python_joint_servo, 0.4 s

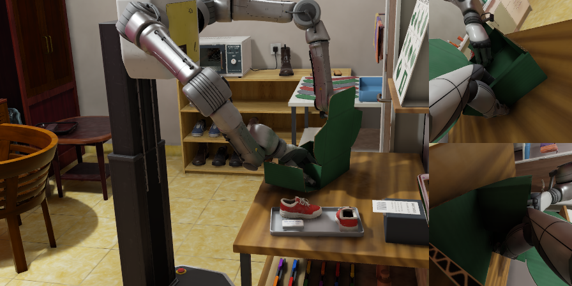R joints 58 38 -112 92 -33 -38 58, 591 -56 23, 72 -12 -68, 12 99 -5, 1, tips 17 40 134, 23 59 136, 7 56 134, -11 52 129. L joints 84 31 -146 82 56 27 4, 619 131 19, 20 -5 -98, 22 97 0, 13, tips 15 -28 137, 24 -55 134, 7 -58 135, -12 -58 132. Torso joints 901. Base. Camera 1005 -1644 673, -41 86 -30, 91 42 -5
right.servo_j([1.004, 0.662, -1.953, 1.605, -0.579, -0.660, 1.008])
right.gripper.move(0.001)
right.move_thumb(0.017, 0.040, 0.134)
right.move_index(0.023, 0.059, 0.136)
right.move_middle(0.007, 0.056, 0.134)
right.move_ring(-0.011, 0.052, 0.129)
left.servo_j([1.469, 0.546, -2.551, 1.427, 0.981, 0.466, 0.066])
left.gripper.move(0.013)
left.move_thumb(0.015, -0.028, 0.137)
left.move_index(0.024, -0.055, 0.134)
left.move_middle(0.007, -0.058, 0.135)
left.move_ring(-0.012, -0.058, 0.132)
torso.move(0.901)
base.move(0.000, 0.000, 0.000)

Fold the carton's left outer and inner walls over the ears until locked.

right.servo_j([1.032, 0.722, -1.932, 1.717, -0.537, -0.680, 0.993])
right.gripper.move(0.015)
right.move_thumb(0.016, 0.033, 0.133)
right.move_index(0.023, 0.071, 0.135)
right.move_middle(0.007, 0.065, 0.135)
right.move_ring(-0.012, 0.064, 0.130)
left.servo_j([1.450, 0.536, -2.546, 1.410, 0.983, 0.461, 0.056])
left.gripper.move(0.000)
left.move_thumb(0.021, -0.077, 0.115)
left.move_index(0.021, -0.040, 0.126)
left.move_middle(0.005, -0.049, 0.130)
left.move_ring(-0.012, -0.054, 0.132)
